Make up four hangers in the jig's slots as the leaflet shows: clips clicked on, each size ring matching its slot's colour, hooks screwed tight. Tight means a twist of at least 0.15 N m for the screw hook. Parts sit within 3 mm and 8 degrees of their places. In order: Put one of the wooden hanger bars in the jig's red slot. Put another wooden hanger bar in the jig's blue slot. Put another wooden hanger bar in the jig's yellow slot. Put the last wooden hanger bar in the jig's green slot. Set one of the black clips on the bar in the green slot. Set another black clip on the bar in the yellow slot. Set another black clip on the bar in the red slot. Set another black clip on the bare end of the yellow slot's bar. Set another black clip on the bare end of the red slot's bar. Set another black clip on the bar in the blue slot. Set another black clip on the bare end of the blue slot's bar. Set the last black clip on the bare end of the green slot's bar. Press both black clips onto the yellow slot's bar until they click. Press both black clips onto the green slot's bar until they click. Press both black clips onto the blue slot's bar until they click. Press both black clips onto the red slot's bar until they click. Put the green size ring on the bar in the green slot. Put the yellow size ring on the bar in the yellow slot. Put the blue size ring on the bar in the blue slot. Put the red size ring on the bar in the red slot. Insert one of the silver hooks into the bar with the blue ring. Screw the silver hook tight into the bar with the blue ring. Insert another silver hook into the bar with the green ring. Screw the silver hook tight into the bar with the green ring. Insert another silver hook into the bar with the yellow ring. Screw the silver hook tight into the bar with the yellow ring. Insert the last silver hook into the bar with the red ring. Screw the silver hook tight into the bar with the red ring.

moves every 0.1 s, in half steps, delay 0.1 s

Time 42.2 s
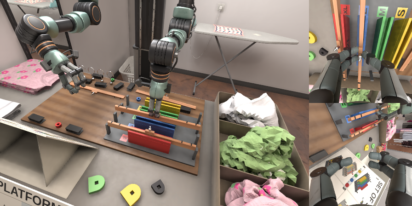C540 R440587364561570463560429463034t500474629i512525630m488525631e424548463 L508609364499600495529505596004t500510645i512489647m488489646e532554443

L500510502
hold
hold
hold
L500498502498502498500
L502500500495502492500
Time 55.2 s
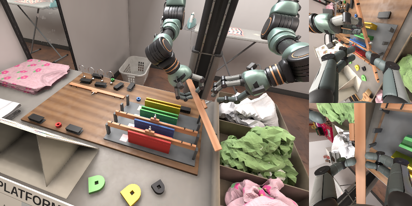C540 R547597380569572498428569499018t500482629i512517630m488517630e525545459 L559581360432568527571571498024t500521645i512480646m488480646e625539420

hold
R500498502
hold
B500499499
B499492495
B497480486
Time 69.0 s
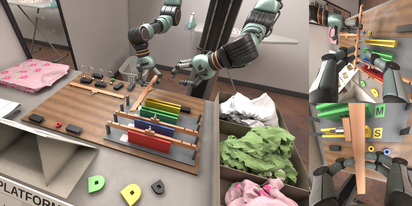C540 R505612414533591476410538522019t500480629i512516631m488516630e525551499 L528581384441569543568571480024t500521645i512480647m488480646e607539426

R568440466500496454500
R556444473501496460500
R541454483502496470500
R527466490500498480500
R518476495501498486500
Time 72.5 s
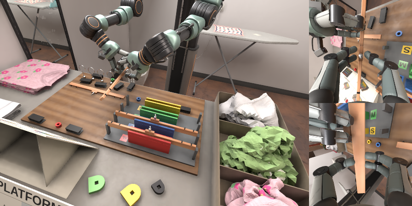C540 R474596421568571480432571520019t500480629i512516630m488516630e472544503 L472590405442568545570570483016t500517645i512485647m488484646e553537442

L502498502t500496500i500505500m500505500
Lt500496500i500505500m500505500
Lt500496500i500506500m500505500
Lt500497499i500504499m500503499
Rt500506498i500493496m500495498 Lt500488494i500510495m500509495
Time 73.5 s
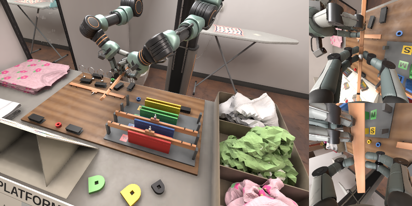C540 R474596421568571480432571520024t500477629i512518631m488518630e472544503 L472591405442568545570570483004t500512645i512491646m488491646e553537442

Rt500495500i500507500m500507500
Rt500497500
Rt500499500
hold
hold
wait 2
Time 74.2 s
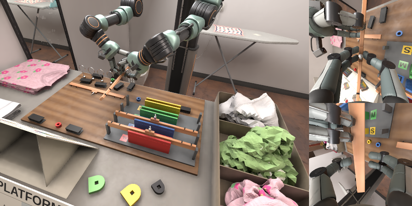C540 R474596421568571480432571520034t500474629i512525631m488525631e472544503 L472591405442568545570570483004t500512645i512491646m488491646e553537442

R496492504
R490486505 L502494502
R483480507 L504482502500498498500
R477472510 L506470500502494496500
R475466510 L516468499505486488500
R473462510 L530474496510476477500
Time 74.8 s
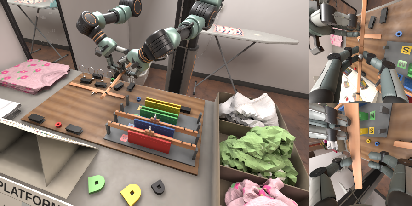C540 R470592422568571480432571520034t500474629i512525631m488525631e470544503 L473587404442569544571569485004t500512645i512491646m488491646e554538443

R479460508 L544482492514464469500
R488462505 L551492490513456465500
R502468502 L555500488513450465500
R516472499 L555504490513448467500
R528478496 L557512489513446467500
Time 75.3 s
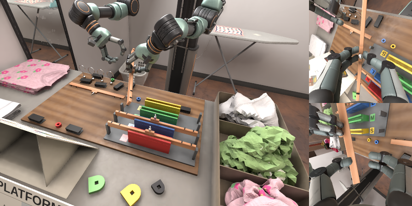C540 R466582423568571480432571520034t500474629i512525631m488525631e467543504 L484584401450580533586546520004t500512645i512491646m488491646e559544448

R534484493 L557520491512444469500
R532494493 L555528492510444471500
R526504496 L557538491508442473500
R518516499 L559546491506442475500
R508522501 L560550493504444476500
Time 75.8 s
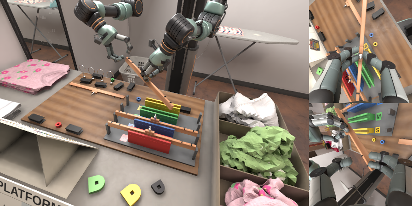C540 R473580421568571480432571520034t500474629i512525631m488525631e473544503 L502593397462591516568516571004t500512645i512491646m488491646e568551456

R504518502 L558550495502446478500
R500512502 L554548498500450480500
L544546498501460486500
L534542499499470490500
L520532500500484494500
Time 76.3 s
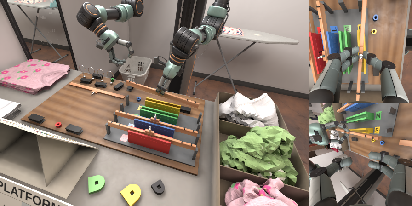C540 R474584421568571480432571520034t500474629i512525631m488525631e473544503 L516607395474596503532505595004t500512645i512491646m488491646e574554462

L508522503
L502510502
hold
L500498502
hold
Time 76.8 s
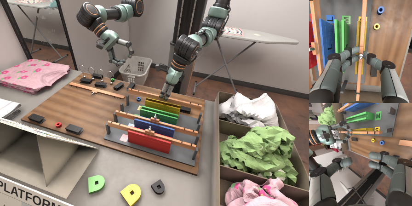C540 R474584421568571480432571520034t500474629i512525631m488525631e473544503 L518612395475597502528505596004t500512645i512491646m488491646e575554462

R502498502 L500498502498498500500
L500502500498498498500
L502506498498500496500
L502506498498500494500
L500508500
L500508502
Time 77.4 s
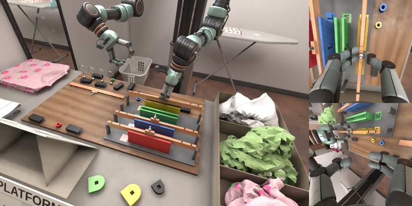C540 R474584421568571480432571520034t500474629i512525631m488525631e473544503 L518613395478598500527506596004t500512645i512491646m488491646e573554462

L502508502
L502508502
L500508502
L496506502
L492502505
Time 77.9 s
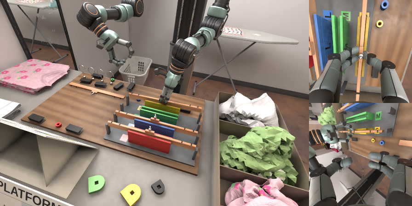C540 R474584421568571480432571520034t500474629i512525631m488525631e473544503 L518616395479598500527506596004t500512645i512491646m488491646e573554462

L496502502500500502500
L500504502500500506500
L500504502502500506500
L500504502502500506500
L500502502
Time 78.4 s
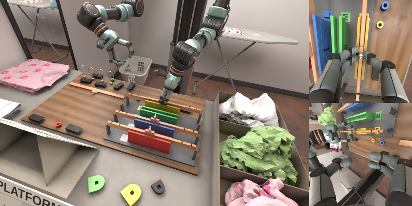C540 R474584421568571480432571520034t500474629i512525631m488525631e473544503 L517618395476597501527506596004t500512645i512491646m488491646e574554462

L500502502
hold
L498502502500500502500
hold
hold
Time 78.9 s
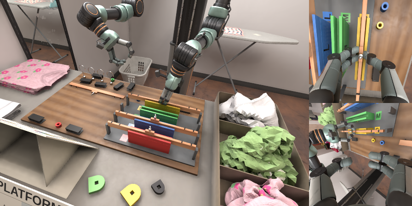C540 R474584421568571480432571520034t500474629i512525631m488525631e473544503 L517618395474597502527506596004t500512645i512491646m488491646e575554461

R496504502496496504500t500499500i500501500m500501500 L498500502t500482491i500515493m500513494
R492510505493492509500 L498500500t500493497i500506498m500505498
R488516505491486513500 Lt500501500i500499500m500499500
R482522505487482517500 L498498500t500502500i500498500m500498500
R476528506484476523500 L498492500t500502500i500497500m500497500
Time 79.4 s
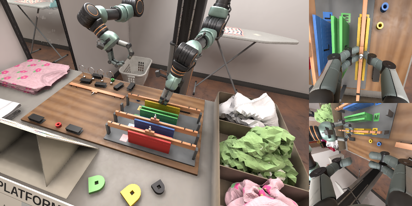C540 R473587421565574481427567513036t500473629i512526631m488526631e473544503 L517618395474597502527505596006t500513645i512490647m488490646e575554461

R473534510482470530500 L500484502t500503500i500496500m500496500
R471536512480462532500 L500472502500498500500
R467536515481458534500 L496462504502496500500t500503500i500496500m500496500
R463534517483456535500 L476454504510486503500t500505500i500494500m500494500
R463534517485454533500 L454450504519476507500m500495501
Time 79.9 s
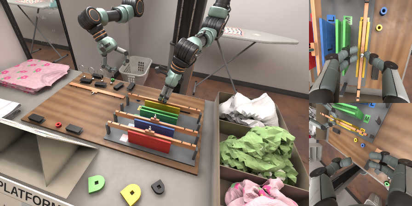C540 R464597423549586485414545478036t500473629i512526631m488526631e473544503 L516613394474596502525505597015t500517645i512486647m488486646e574554461

R463530515487452533500 L432452505531466510500t500502500i500496500
R459528517489450533500 L412452507541456511500
R459526517492450531500 L406448510547454508500m500499500
R461522519496450528500 L409442513549456506500
R463518519498450528500 L415434519548458502500
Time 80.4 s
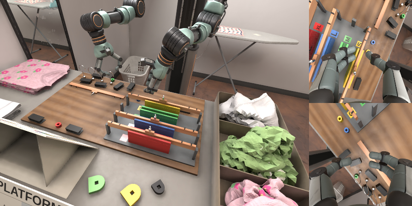C540 R453606428526596491425515436036t500473629i512526631m488526631e475545503 L496599396463590521492475596023t500521645i512480647m488481647e563547451

R467516519500452526500 L422430522548460498500
R471512516500458522500 L426428524548464496500
R473508514501464518500 L434430521544468492500
R477506512503470514500 L447438520538476493500
R483504509503476512500 L459448519530482494500
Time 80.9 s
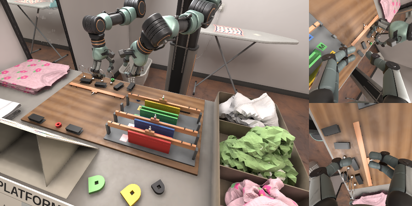C540 R443610432507600498456501410036t500473629i512526631m488526631e476546504 L475581402453577543461438568024t500521645i512480647m488480647e550534440

R489502507503484508500 L477464514520488494500
R495500506500490506500 L487474511512492497500
R498498504500494504500 L496486506506496500500
hold
hold
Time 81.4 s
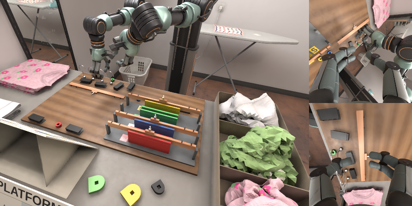C540 R440612433500600500470500405036t500473629i512526631m488526631e476546504 L468572405451571551451430552024t500521645i512480647m488480647e546528438

hold
hold
hold
L502498504
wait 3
R500502502 L502502504
R500514502e496516496 L502516504e498512494
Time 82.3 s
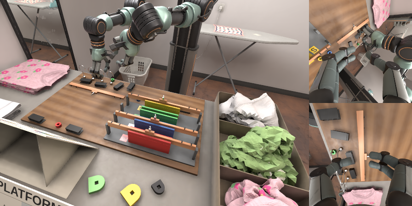C540 R440611433500600500470500405036t500473629i512526631m488526631e476546504 L468572405451571551451429552024t500521645i512480647m488480647e546528438

R500530502e498534498 L502532502e498530494
R502542502e498542498 L502542502e498536494
R502544502e496540496 L502542502e498534494
R500538502e498538496 L502536502e498534496
R500524502e498530496 L502522502e498526496
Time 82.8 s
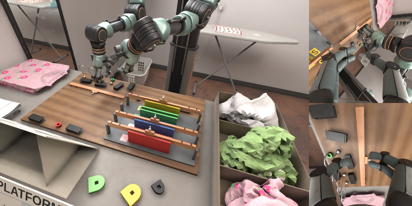C540 R440621433500600500470501405036t500473629i512526631m488526631e476554504 L468582405451571551451429551024t500521645i512480647m488480647e546536437

hold
L502498504500500500500
hold
hold
hold
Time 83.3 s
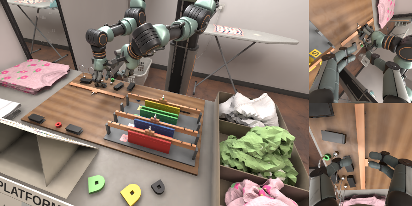C540 R440624433500600500470500405036t500473629i512526631m488526631e476558504 L468585405451571551451429551024t500521645i512480647m488480647e546541437

R500510500
R502524500
R502540500
R502550498498500500500
R502550500
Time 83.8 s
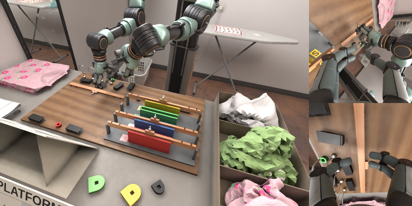C540 R440631433500600501470501405036t500473629i512526631m488526631e474557502 L468585405451571551451429551024t500521645i512480647m488480647e546540437

R502544502498502500500
R502536502
R500526502
R500516502
R502510504
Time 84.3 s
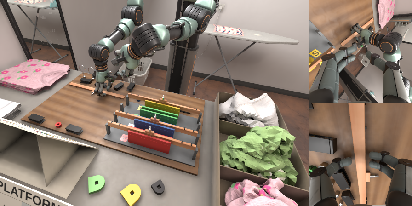C540 R440641432500600500469500405036t500473629i512526631m488526631e472555500 L468585405451571551451429551024t500521645i512480647m488480647e546540437

hold
R502502504
hold
Rt500509501i500492501m500492501
Rt500504500i500499500m500499500
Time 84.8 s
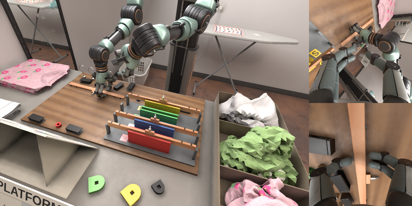C540 R439642432500600499469499405035t500473629i512525630m488525630e472554500 L468585405451571551451429551024t500521645i512480647m488480647e546540437

Rt500508497i500494498m500494498
Rt500511494i500490496m500491496
Rt500513494i500489496m500489496
Ri500491497m500491497
Rt500511496i500491497m500491497
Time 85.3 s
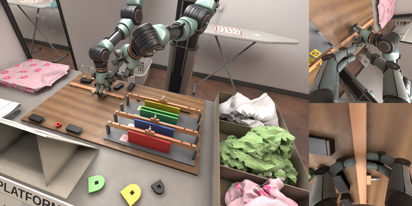C540 R439643432500600499469500405019t500482627i512519629m488519629e472554500 L468585405451571551451429551024t500521645i512480647m488480647e546540437

Rt500511495i500490496
Rt500511495i500489496m500489496
R502494502t500512494
R502482502 L502498504
R502464500500498500500 L502496504500502500500
R506444500498496498500
R516434497494488495500
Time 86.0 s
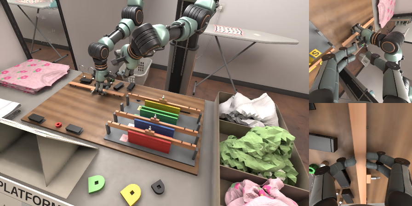C540 R440637432501600499470500405019t500483628i512518629m488518630e473556501 L468585405452571552452429552024t500521645i512480647m488480647e546540437

R527434492485476489500
R539440487477466484500
R547450486470458480500
R551456486466452483500
R551460486465452485500
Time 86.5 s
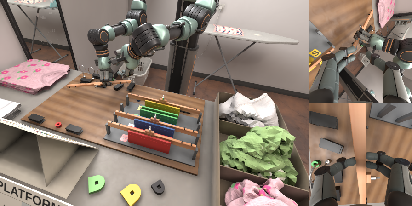C540 R449622428516597482498482402019t500483628i512518629m488518630e478561508 L468585405452571552452429552024t500521645i512480647m488480647e546540437

R553458486461452487500
R551452488457454489500
R550448492455456494500
R546448496457458495500
R540452499462464497500 L502498504
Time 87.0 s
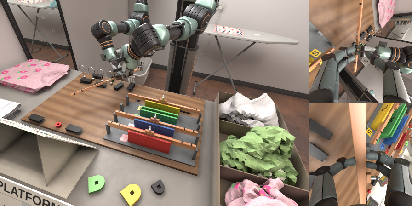C540 R464609424538583459534446423019t500483628i512518629m488518630e482565517 L468585405452571552452429552024t500521645i512480647m488480647e546540437

R532456501468470499500
R522466502474478500500
R516478503482486499500 L502498502
R510486503
R504492502496498500500
